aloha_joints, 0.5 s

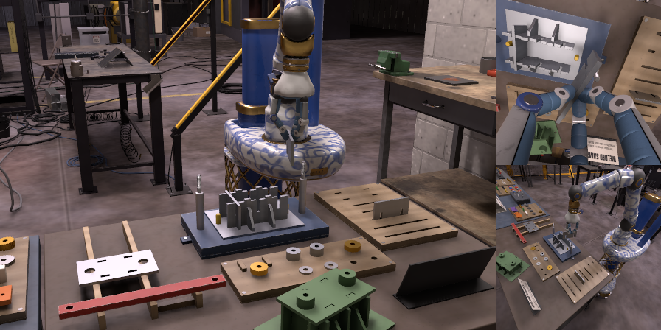R joints 14 19 -9 93 1 68 -96, 484 -178 1053, 0 -3 -100, 31 95 -3, 1, tips 0 -12 147, 5 5 146, -6 5 146. Torso joints 519. Base. Camera 1561 -680 1388, -89 32 -33, 34 94 0
[0.253, 0.327, -0.162, 1.616, 0.025, 1.189, -1.676, 0.01, 0.000, -0.012, 0.147, 0.005, 0.005, 0.146, -0.006, 0.005, 0.146, 0.519, 0.000, 0.000, 0.000]

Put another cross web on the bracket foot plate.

[0.356, 0.436, -0.124, 1.656, 0.014, 1.033, -2.041, 0.03, 0.000, 0.005, 0.138, -0.012, -0.007, 0.134, 0.012, -0.007, 0.133, 0.519, 0.000, 0.000, 0.000]
